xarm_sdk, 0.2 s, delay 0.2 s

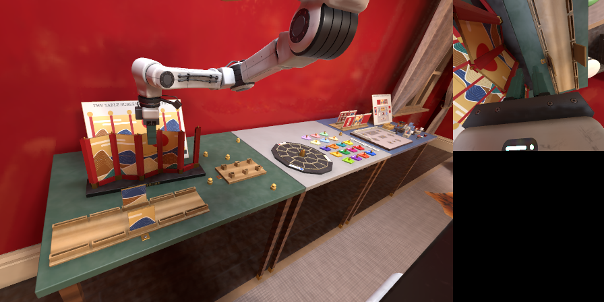R 660 299 225, 0 -1 -100, -98 19 0, 20. Base. Camera -22 456 570, 72 -51 -47, -52 -85 13
arm.set_servo_cartesian([660.0, 298.9, 225.3, 180.0, -0.4, -100.9])
arm.set_gripper_position(181)
base.move(0.0, 0.0, 0.0)

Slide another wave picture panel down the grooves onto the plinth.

arm.set_servo_cartesian([609.6, 358.0, 157.4, 180.1, -0.3, -92.6])
base.move(0.1, -0.2, 0.0)
